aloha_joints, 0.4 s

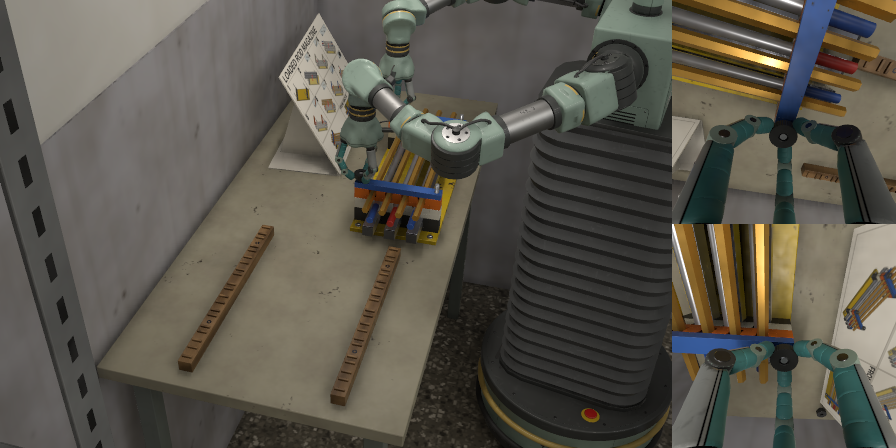R joints 98 -4 -112 56 -97 90 -134, 581 53 123, 0 0 -100, 96 -28 0, 26, tips 0 -21 146, 19 10 146, -18 11 146. L joints 71 55 -63 89 -146 126 131, 520 388 123, 0 0 -100, -82 58 0, 26, tips 0 20 146, 19 -11 146, -19 -10 146. Torso joints 385. Base. Camera -139 1824 1119, 37 -72 -58, -89 -45 0
[1.238, 0.960, -1.097, 1.560, -2.541, 2.192, 2.292, 0.18, 0.000, 0.020, 0.146, 0.019, -0.011, 0.146, -0.019, -0.010, 0.146, 1.718, -0.078, -1.963, 0.979, -1.687, 1.576, -2.342, 0.18, 0.000, -0.021, 0.146, 0.019, 0.010, 0.146, -0.018, 0.011, 0.146, 0.385, 0.000, 0.000, 0.000]

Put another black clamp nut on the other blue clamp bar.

[1.343, 0.984, -1.272, 1.551, -2.392, 2.056, 1.432, 0.08, 0.001, 0.008, 0.141, 0.006, -0.001, 0.139, -0.005, -0.004, 0.140, 1.706, -0.080, -1.946, 0.971, -1.713, 1.592, -1.410, 0.08, 0.000, -0.011, 0.142, 0.005, 0.003, 0.140, -0.005, 0.002, 0.140, 0.385, 0.000, 0.000, 0.000]
